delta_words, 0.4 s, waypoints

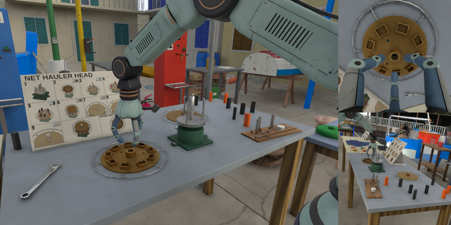R -128 332 698, 1 100 0, -48 0 -88, 49, tips 0 -33 147, 28 16 146, -28 16 146. Base. Camera 403, 1 31 95, 100 -2 0

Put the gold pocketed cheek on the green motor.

R left 2 down 48 ccw 1 open 1t500500500i500500500m500500500
